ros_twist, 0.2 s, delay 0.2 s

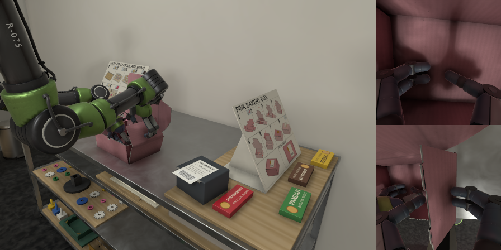R 510 -41 104, 16 17 -97, 5 -98 -17, 44, tips 0 -31 130, 12 29 130, -12 31 131. L 496 90 1, 21 0 -98, 2 -100 0, 24, tips 0 19 126, 12 -22 130, -12 -21 127. Base. Camera -11 -745 463, 69 63 -35, 68 -73 2

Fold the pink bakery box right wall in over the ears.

right_twist: {linear: {x: 0.003, y: -0.189, z: 0.021}, angular: {x: -0.03, y: -0.15, z: -0.01}}
right_gripper: {position: 0.043}
right_thumb: {thumb_x: 0.000, thumb_y: 0.000, thumb_z: 0.000}
right_index: {index_x: 0.000, index_y: 0.000, index_z: 0.000}
right_middle: {middle_x: 0.000, middle_y: -0.002, middle_z: -0.006}
left_twist: {linear: {x: 0.000, y: 0.002, z: 0.000}, angular: {x: 0.00, y: 0.00, z: 0.00}}
left_gripper: {position: 0.028}
left_thumb: {thumb_x: 0.000, thumb_y: 0.000, thumb_z: 0.000}
left_index: {index_x: 0.000, index_y: 0.000, index_z: 0.000}
left_middle: {middle_x: 0.000, middle_y: 0.000, middle_z: 0.000}
cmd_vel: {linear: {x: 0.000, y: 0.000}, angular: {z: 0.00}}
